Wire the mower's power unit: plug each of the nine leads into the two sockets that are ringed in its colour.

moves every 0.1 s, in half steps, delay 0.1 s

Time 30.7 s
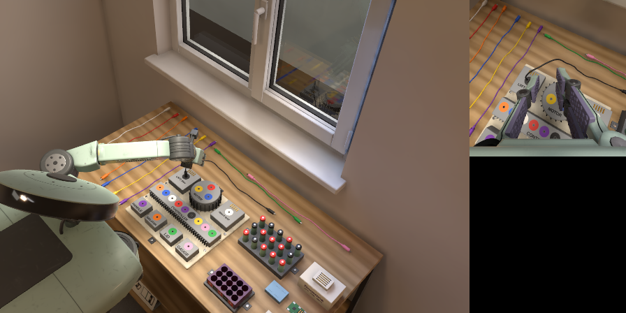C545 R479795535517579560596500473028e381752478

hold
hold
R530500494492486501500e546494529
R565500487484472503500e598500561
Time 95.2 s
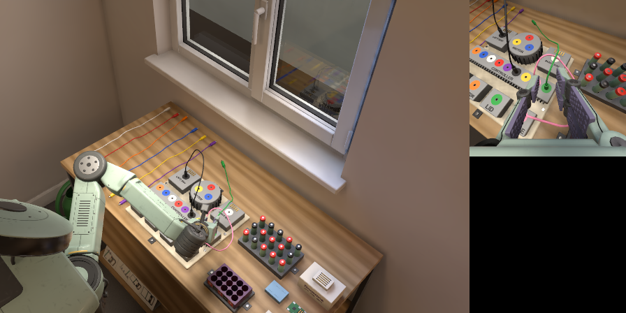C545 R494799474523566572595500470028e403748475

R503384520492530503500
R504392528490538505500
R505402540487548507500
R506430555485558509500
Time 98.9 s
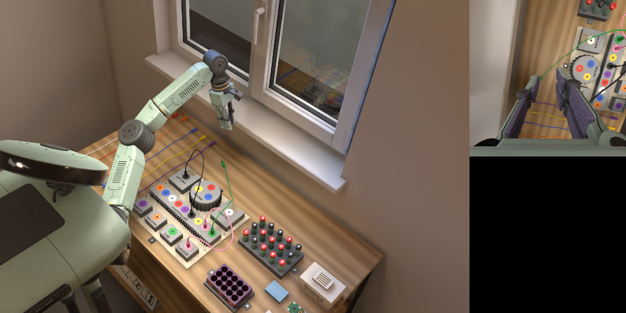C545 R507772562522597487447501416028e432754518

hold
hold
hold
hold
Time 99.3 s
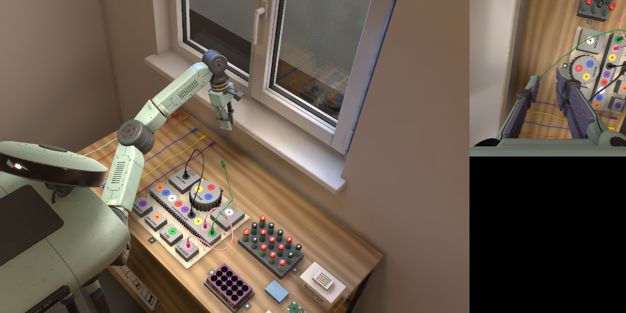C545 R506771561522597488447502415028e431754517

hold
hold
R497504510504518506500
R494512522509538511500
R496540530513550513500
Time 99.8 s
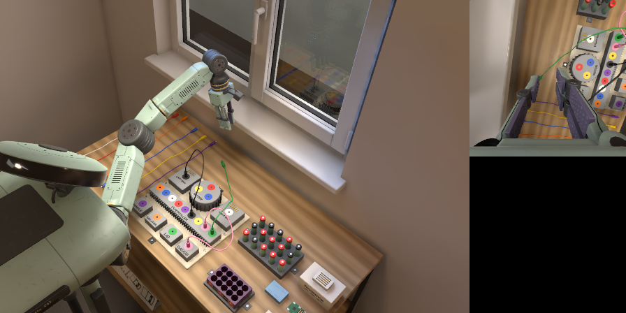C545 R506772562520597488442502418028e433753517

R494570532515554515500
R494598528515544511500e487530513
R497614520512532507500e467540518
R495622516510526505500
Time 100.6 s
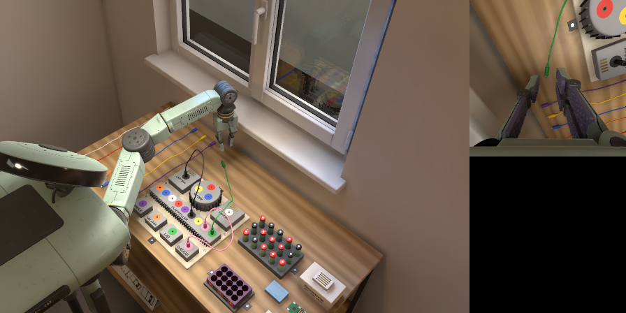C545 R504815572502600499408502462028e430772521

R497596508504512500500
R500570504502506500500
R500548502
R500524502
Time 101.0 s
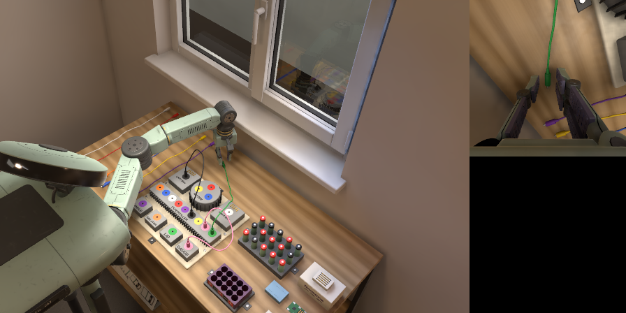C545 R504833573501600501405502469028e429778522

hold
hold
hold
hold
R500510500502500500494
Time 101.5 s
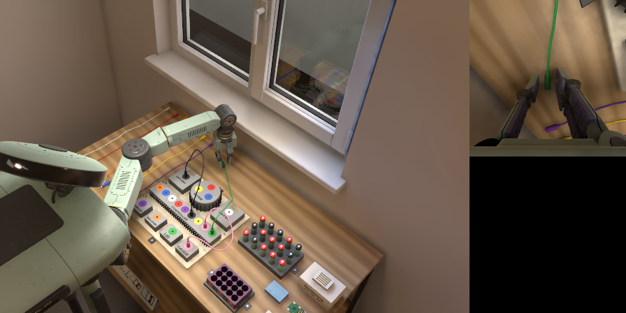C545 R504836574501600501405502469028e429780522

R502520498
R502526498500500500500
R500522500
R498516500
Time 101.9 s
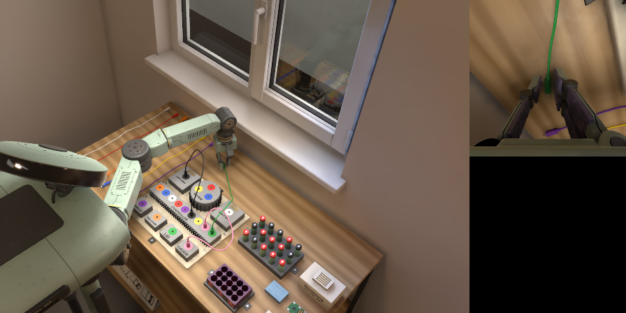C545 R504839573501600502405502469022e428782522

R500510500
hold
hold
R500500500
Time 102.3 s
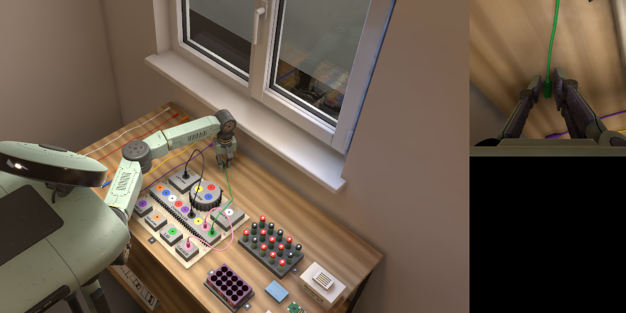C545 R504842573501600501405502469022e428783522

hold
R500500500500500500488
hold
hold
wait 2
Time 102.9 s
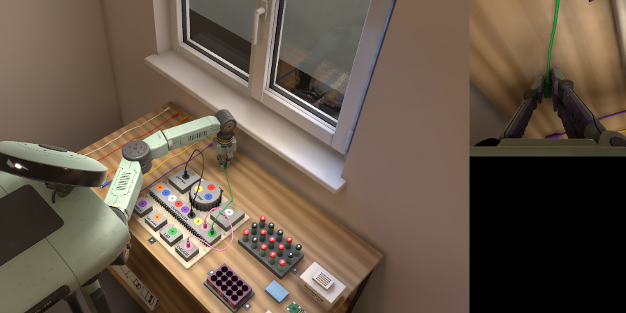C545 R504842573501600501405502469012e428783522

hold
R500466494498498500500
R501430488498496500500
R497398484496492498500
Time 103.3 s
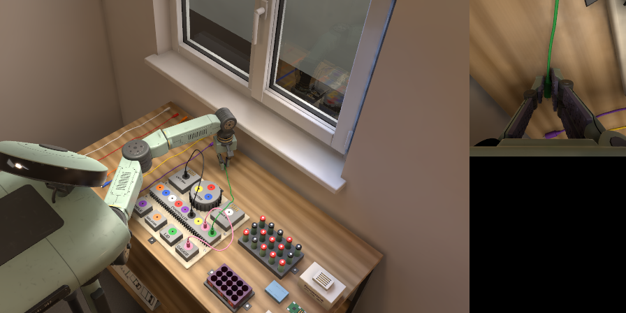C545 R504837573501600501405502468012e428782522

R493390483492488497500
R491382485490484497500
R491382485488482495500
R489380485488482495500
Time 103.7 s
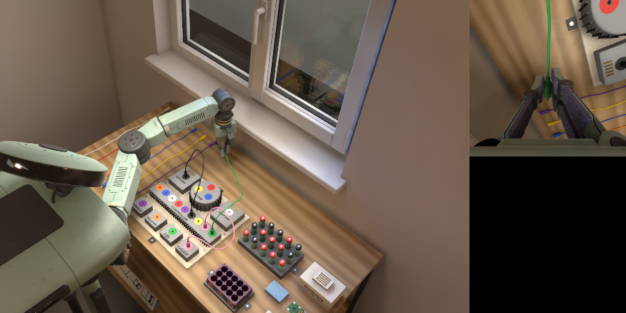C545 R503813569504600496409502459012e428771521

R487378485488480495500e507432484
R487380485488480495500e509430481
R483386483486478493500e505444482
R474396468483466487500e472462492
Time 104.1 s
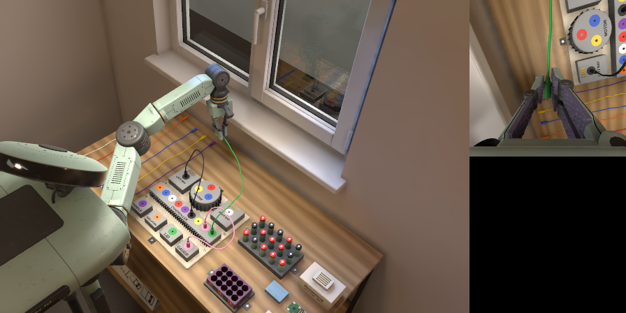C545 R500786566510599488416502446012e429757518

R463418455477456482500
R450450444476448476500
R444480438474442472500
R441496434476440468500
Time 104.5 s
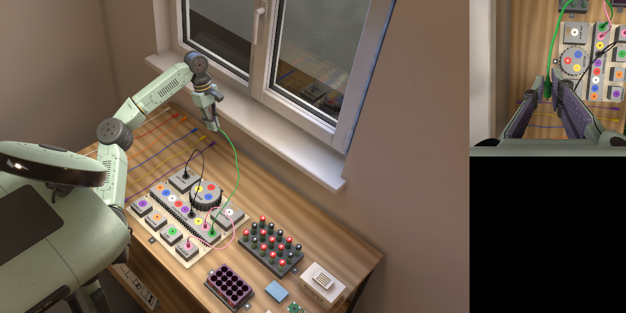C545 R492771556529594480439502421012e415753517

R439500429478438464500
R439502427485440463500
R441502430489442463500
R448502436492450465500
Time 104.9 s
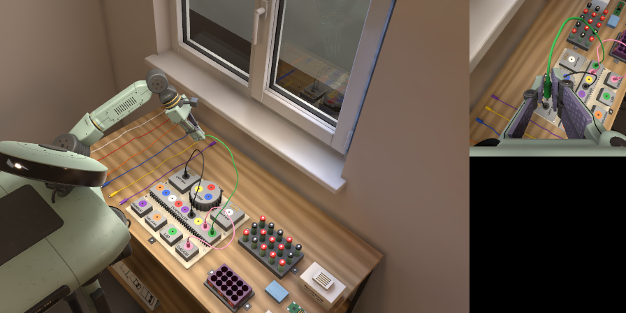C545 R479771541559580490480502402012e379764509

R458502447494460472500e395546420
R476500468497476482500
R493500489
hold
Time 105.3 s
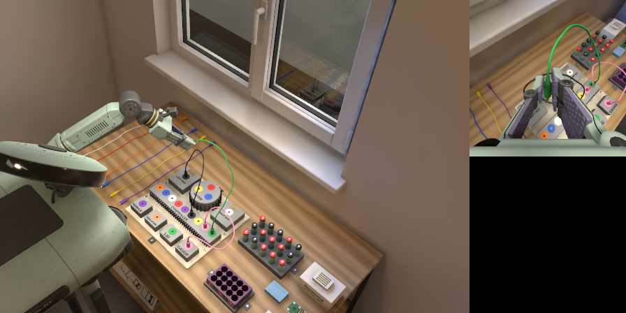C545 R472771532573568505506501400012e357773494

hold
hold
hold
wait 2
B499499500
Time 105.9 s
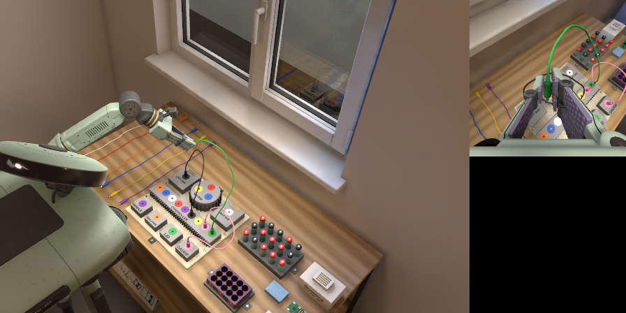C545 R472771532573568504505500400012e357773494

B493497500
B481491500
R498498498500500500500 B467485499
B456480499
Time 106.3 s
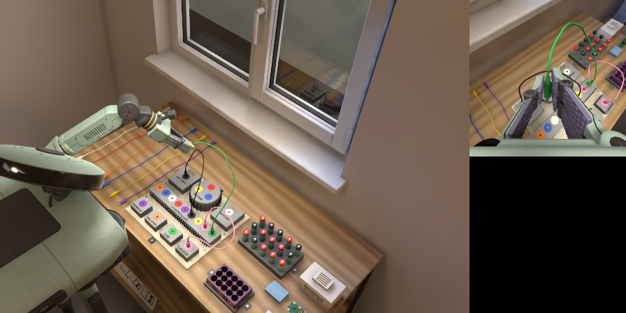C545 R470772525573568503505500400012e354773486

B449477499
B447475499
B446475499
B451478499
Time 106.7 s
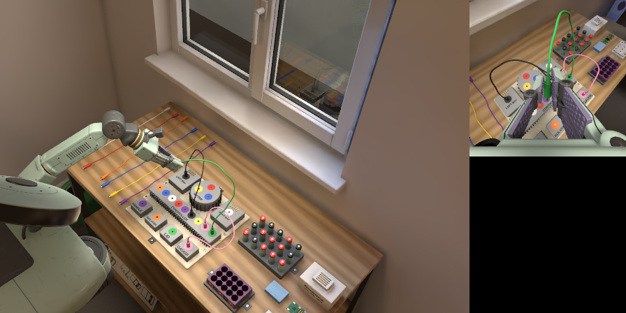C545 R462771500573568503505500400012e347773463

R500500500 B459482499
B469486499
B484492500
hold
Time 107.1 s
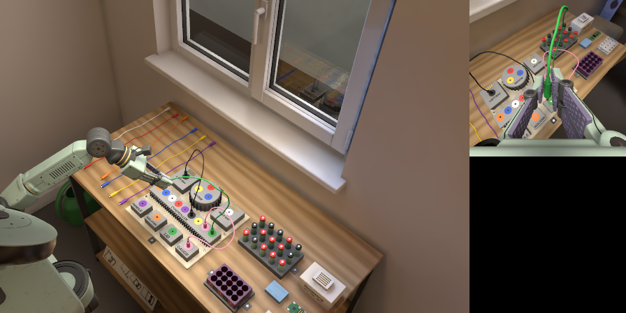C545 R457771486573568504504501400012e342773450

hold
hold
hold
hold
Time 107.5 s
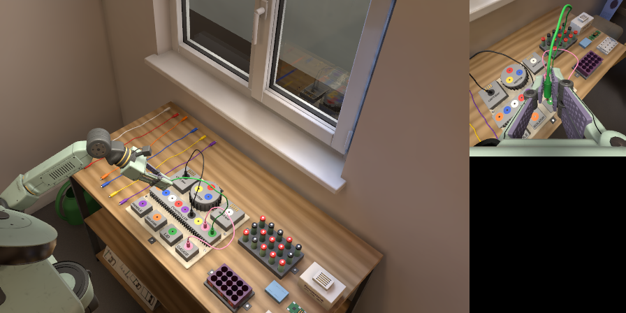C545 R457771486573568503504500400012e342773449

hold
hold
R487524489500488494500
R473552478501478488500
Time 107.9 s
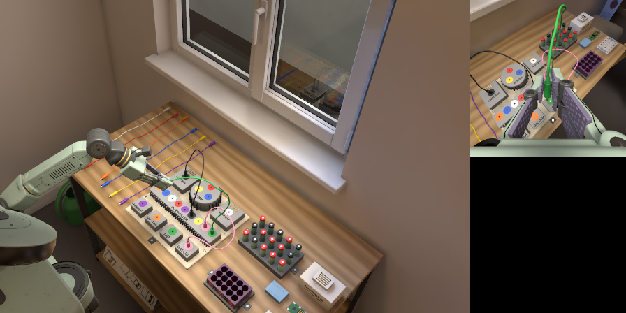C545 R456773485574567506508500400012e340775447

R473584478501480488500
R487606487501488492500
R496622496500494496500
R498622498500498498500
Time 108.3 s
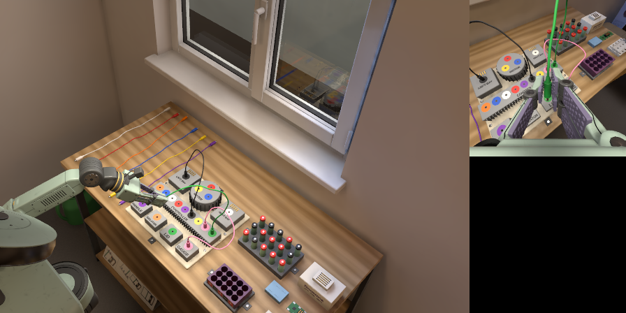C545 R453792482577562514518500402012e332787437

R502622498500498498500
R512618499
R536596505
R555562510
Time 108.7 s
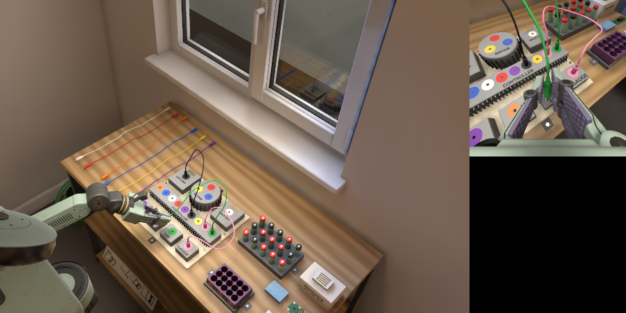C545 R456819483578561515519500402012e332806432

R555534512
R543514509
R524502506
hold
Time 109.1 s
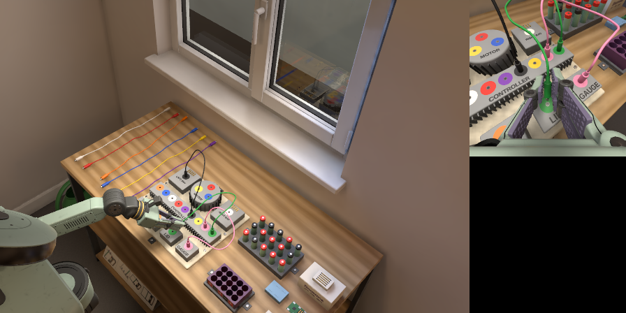C545 R466824484578561515519500402012e337806439

R500498500
hold
hold
hold
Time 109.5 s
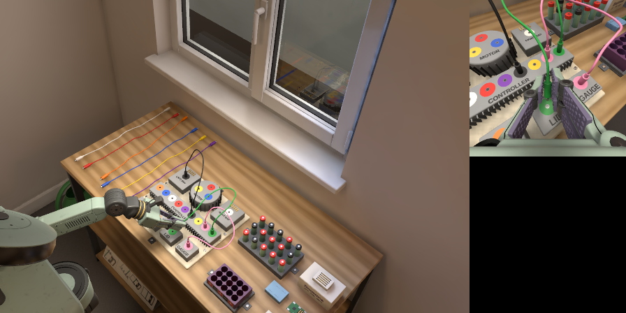C545 R466824484577561515519500402012e338806440

hold
hold
hold
hold
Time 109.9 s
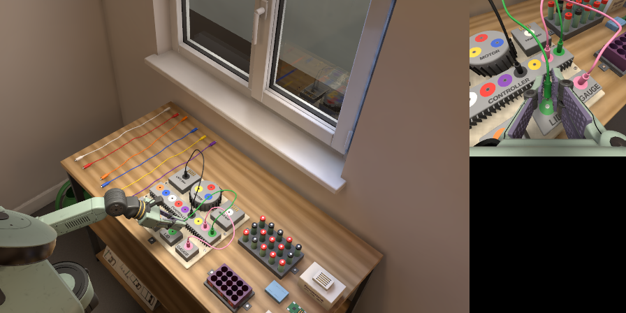C545 R466824484577561515519500402012e338806440

R496508500
R494514500
R494514500
R494510500
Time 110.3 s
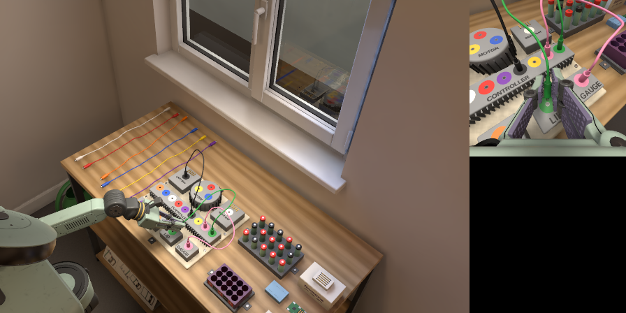C545 R465826484577561515519500402012e337807438

R494506498
R492504497
R492502497
R490500499
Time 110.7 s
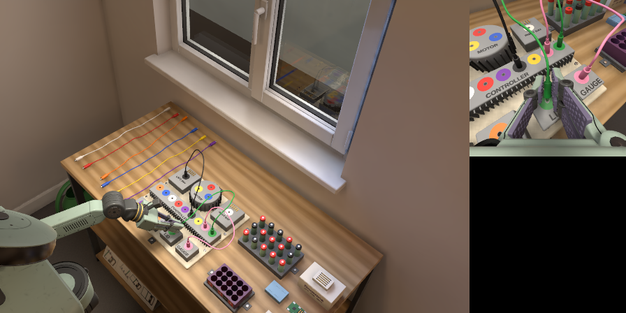C545 R464826484578561515519500402012e336808437

R486498499
R486498499
R484500499
R484500499
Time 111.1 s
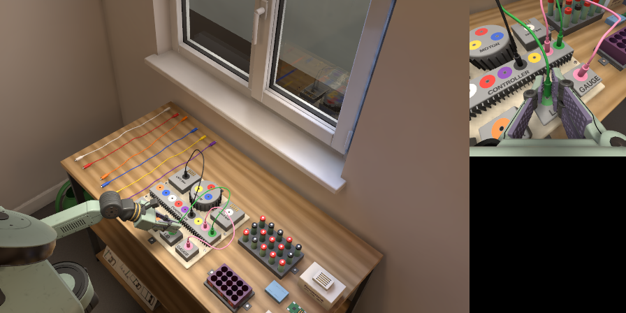C545 R462826483578561515519500402012e335808435

R484502497
R486504499
R490504499
hold
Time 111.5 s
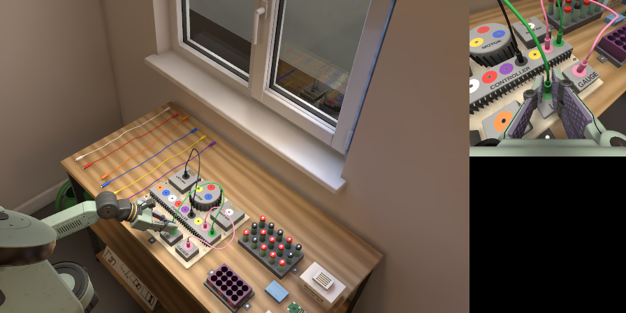C545 R459826483578561515519500402012e333808432

hold
hold
hold
hold
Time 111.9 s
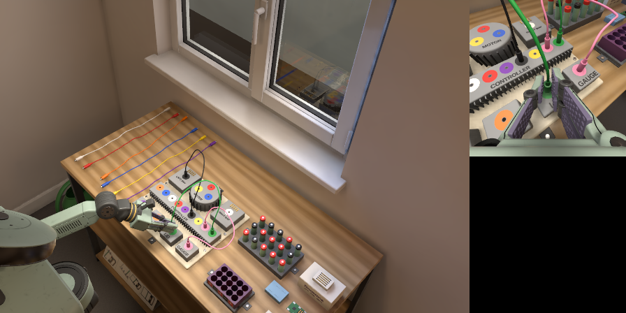C545 R459826483578561515519500402012e333808432

hold
hold
hold
hold
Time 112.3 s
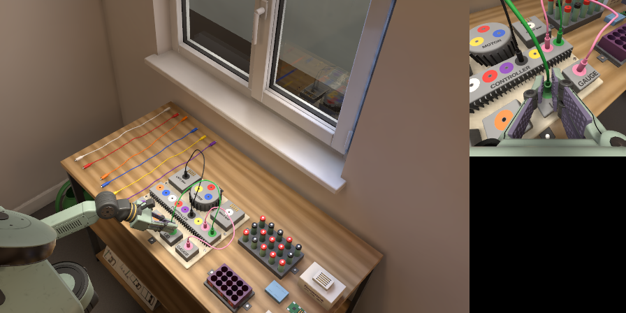C545 R459826483578561515519500402012e333808432

hold
hold
R498504500500500502494
R498504500500500502494
R500504500500500502494
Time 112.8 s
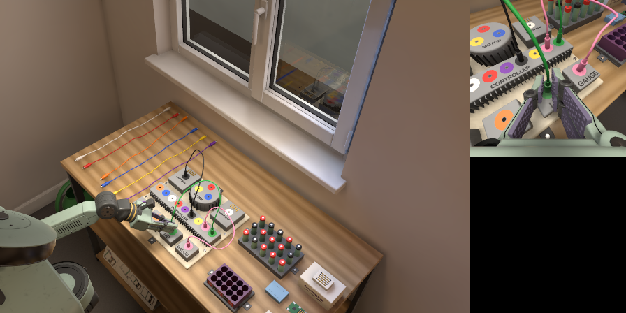C545 R459826483578561515519500402012e333808432

hold
hold
R498508500
R498510500
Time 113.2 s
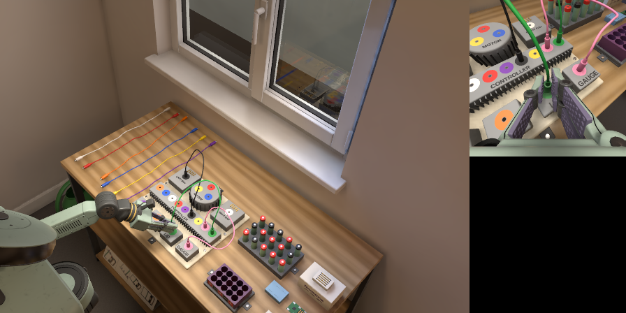C545 R459826483578561516519500402011e333808432

R500514500
R500518500
R500520500
R500522500498500504500
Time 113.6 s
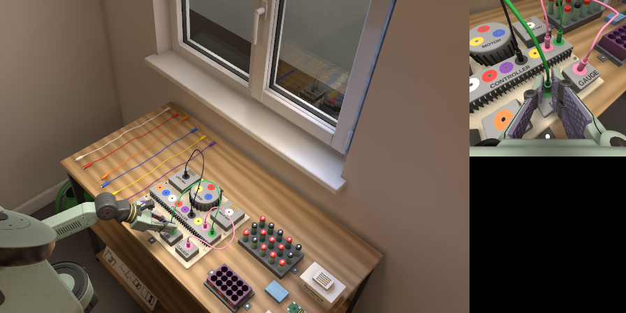C545 R459826483578560516519501402011e333809432

hold
hold
R500514500
R500506500
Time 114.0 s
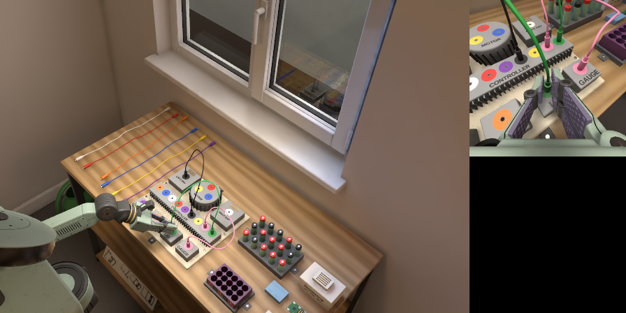C545 R459827483578560516519501402011e333810431

R500504500
hold
hold
R500512500
R498520500
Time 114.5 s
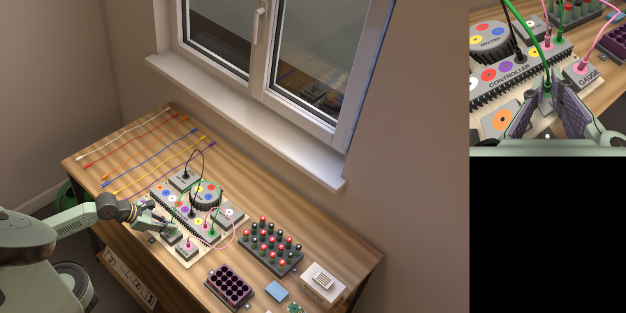C545 R459827483578561515519500402011e333809432

R500522500
R500522500
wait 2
R500522500
R500524500
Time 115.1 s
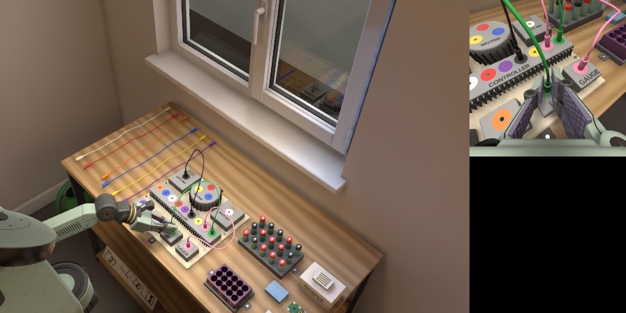C545 R459827483579560516519501402011e333810431

hold
R500522500
R500514500
R500504500
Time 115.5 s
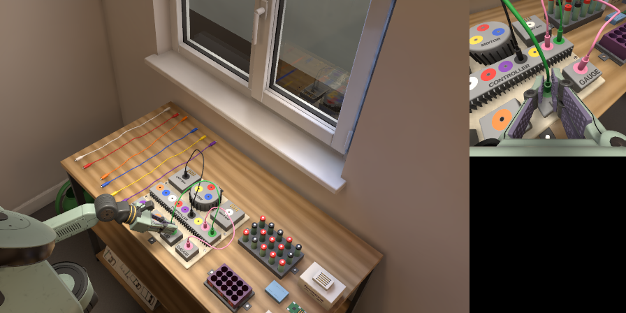C545 R459827483579559516519501402011e333810431

R500502500
hold
hold
hold
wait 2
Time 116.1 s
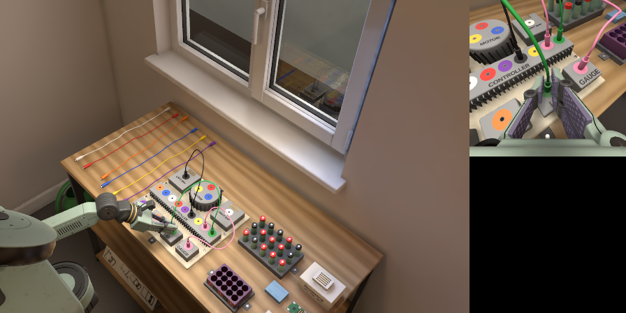C545 R459827483578561515519500402011e333809432

R498502500500500500511
R500500498
hold
R500500500
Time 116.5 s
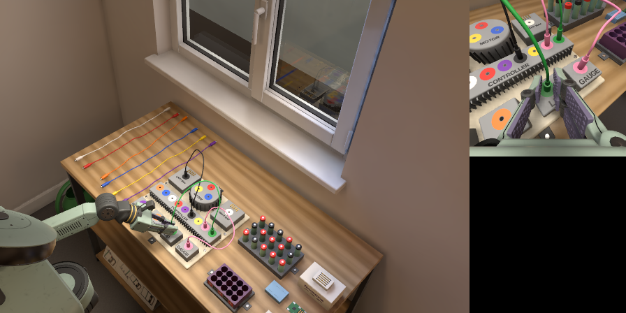C545 R459827483578561515519500402023e333809432

hold
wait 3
R478476496500500500505
R458448493500498502500
R450420494498496504500
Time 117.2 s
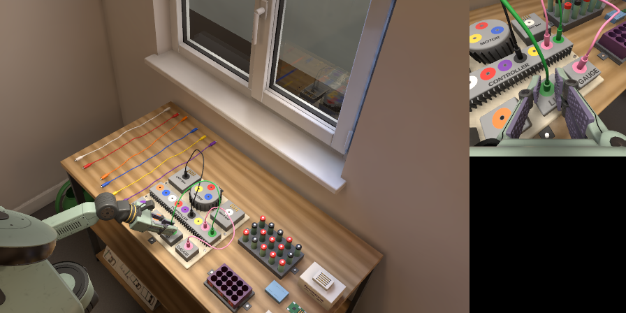C545 R456824482577561516520500402027e331806429

R454404501497494508500
R467396508497494512500
R475390516495490516500
R474394530492486522500
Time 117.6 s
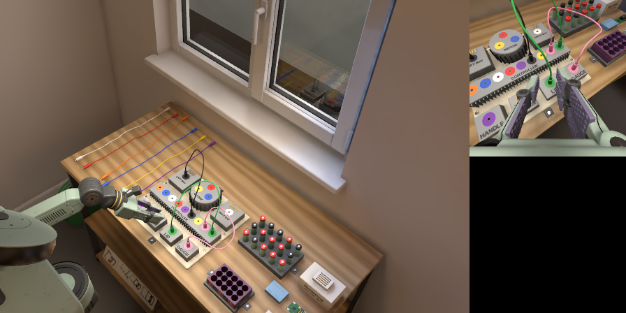C545 R447803483572567518524500403028e328788431

R465408542492482528500
R450436561490478531500
R437466574485474535500
R428486583481472537500
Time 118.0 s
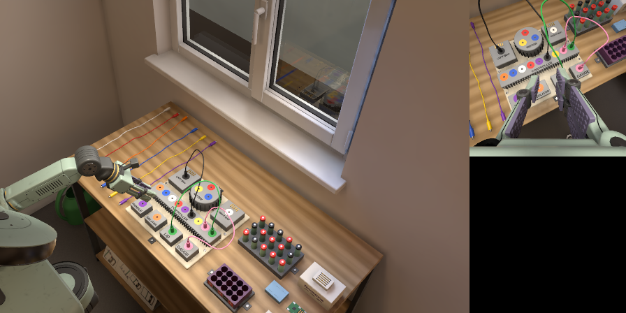C545 R437786494553582522538500408028e334764436

R428498583481472537500
R428510585481472537500
R428522583479472535500
R437552572480476531500
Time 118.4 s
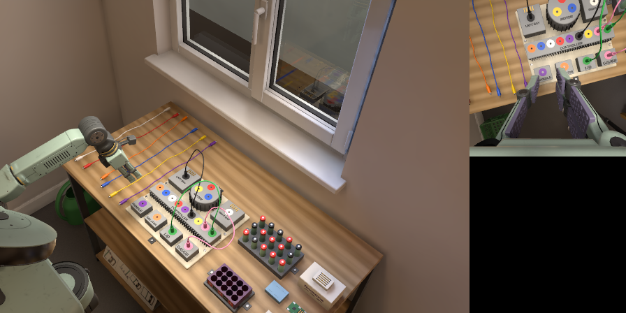C545 R422786511525595516556499417028e344751443

R450582557482478527500
R469604538487484519500
R480618525491488515500
R487626515491490511500
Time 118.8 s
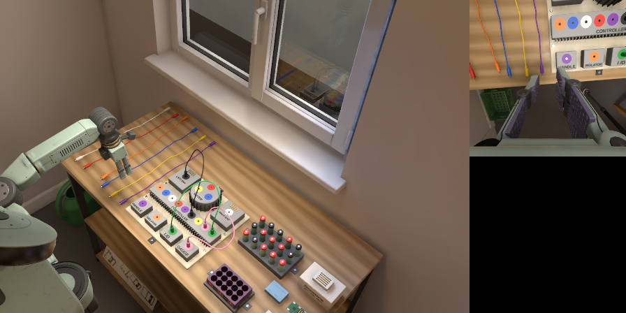C545 R413800521509599507567499426028e350752449

R489618511493492510500
R493606510495494508500
R496592506496496506500
R498568504
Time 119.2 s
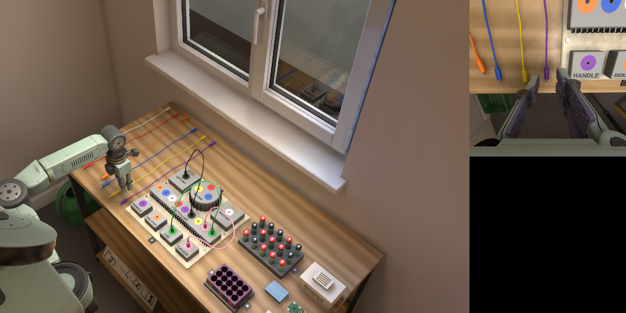C545 R411827524501600501572500430028e352764456

R498546502
R500522500
R500508498500500500500
hold
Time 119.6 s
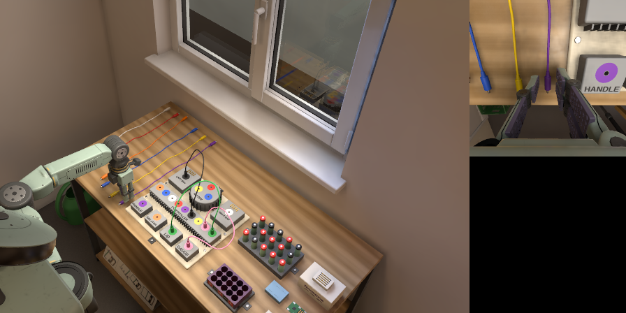C545 R411836525500600500572500431028e352767456

hold
R500510500500500500494
R500520500
R500524500
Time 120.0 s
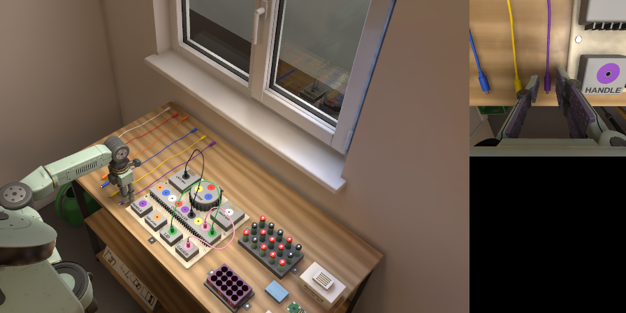C545 R411837524500600500572500431025e352767456

R500522500
R500516500
R500510500
hold
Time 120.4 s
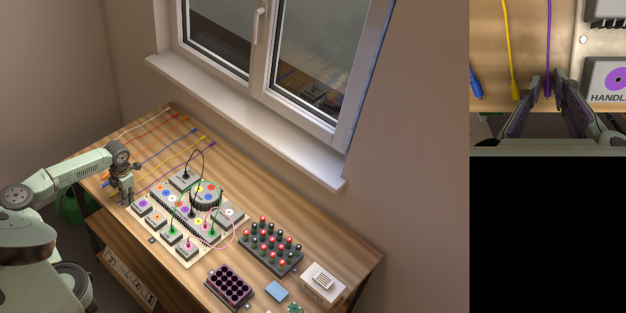C545 R411841524500600500572500431022e352769457

hold
hold
R500500500500500500488
hold
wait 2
